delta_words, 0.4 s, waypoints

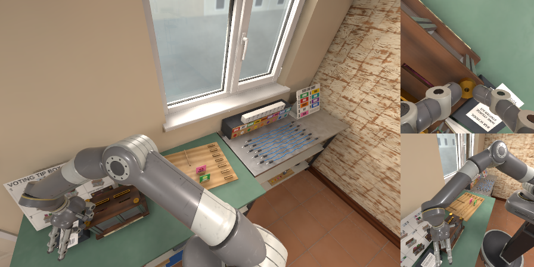R -516 775 228, 0 100 -1, -37 -1 -93, 12, tips 0 -19 176, 30 125 157, 0 17 178, -30 125 157. Base. Camera 964, 0 70 72, 100 0 0

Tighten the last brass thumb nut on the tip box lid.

R down 5 away 1 cw 48 open 1t500500499i500500500m500500501r500500500 B500500499
